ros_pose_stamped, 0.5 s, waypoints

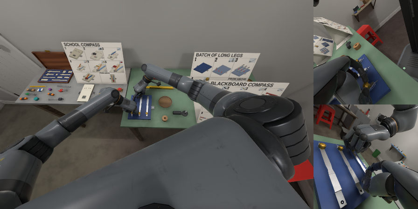R 564 -88 21, -2 14 -99, -14 98 14, 0, tips 35 77 94, 30 110 121, 6 40 65, -13 38 59. L 453 9 24, 1 0 -100, 48 88 1, 3, tips 17 -32 107, 25 -57 109, 6 -45 64, -14 -43 57. Base. Head -24 61. Camera 109 -26 696, 44 -19 -88, -40 -92 0
right_pose: {position: {x: 0.5644, y: -0.0880, z: 0.0210}, orientation: {x: 0.069, y: -0.995, z: -0.071, w: 0.006}}
right_gripper: {position: 0.0000}
right_thumb: {thumb_x: 0.0350, thumb_y: 0.0772, thumb_z: 0.0941}
right_index: {index_x: 0.0295, index_y: 0.1099, index_z: 0.1206}
right_middle: {middle_x: 0.0056, middle_y: 0.0402, middle_z: 0.0649}
right_ring: {ring_x: -0.0130, ring_y: 0.0378, ring_z: 0.0595}
left_pose: {position: {x: 0.4532, y: 0.0093, z: 0.0239}, orientation: {x: 0.249, y: 0.968, z: 0.003, w: 0.002}}
left_gripper: {position: 0.0028}
left_thumb: {thumb_x: 0.0175, thumb_y: -0.0316, thumb_z: 0.1072}
left_index: {index_x: 0.0249, index_y: -0.0572, index_z: 0.1090}
left_middle: {middle_x: 0.0056, middle_y: -0.0448, middle_z: 0.0638}
left_ring: {ring_x: -0.0135, ring_y: -0.0427, ring_z: 0.0566}
base: {forward: 0.0000, left: 0.0000, turn_left: 0.000}
head: {pan: -0.413, tilt: 1.073}

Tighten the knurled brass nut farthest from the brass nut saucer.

right_pose: {position: {x: 0.5644, y: -0.0884, z: 0.0194}, orientation: {x: 0.069, y: -0.995, z: -0.068, w: 0.006}}
right_thumb: {thumb_x: 0.0350, thumb_y: 0.0770, thumb_z: 0.0943}
right_index: {index_x: 0.0296, index_y: 0.1077, index_z: 0.1215}
right_middle: {middle_x: 0.0056, middle_y: 0.0396, middle_z: 0.0650}
right_ring: {ring_x: -0.0128, ring_y: 0.0378, ring_z: 0.0594}
left_pose: {position: {x: 0.4521, y: 0.0088, z: 0.0240}, orientation: {x: 0.421, y: 0.907, z: 0.001, w: -0.001}}
left_gripper: {position: 0.0001}
left_thumb: {thumb_x: 0.0183, thumb_y: -0.0367, thumb_z: 0.1053}
left_index: {index_x: 0.0249, index_y: -0.0509, index_z: 0.1055}
left_middle: {middle_x: 0.0056, middle_y: -0.0437, middle_z: 0.0651}
left_ring: {ring_x: -0.0134, ring_y: -0.0426, ring_z: 0.0568}
base: {forward: 0.0000, left: 0.0002, turn_left: 0.000}
